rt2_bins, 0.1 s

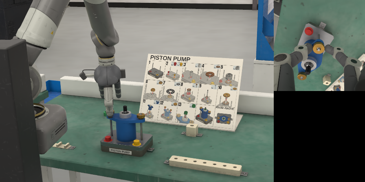R 451 -136 150, 0 -1 -100, 96 27 0, 28, tips 0 -29 176, 30 125 157, 0 23 178, -30 124 157. Base. Camera -1073 -658 745, 92 25 -31, 25 -97 -4

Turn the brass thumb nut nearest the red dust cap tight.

0 128 128 128 128 128 128 240 128 137 123 128 126 130 128 114 119 128 126 130 128 128 128
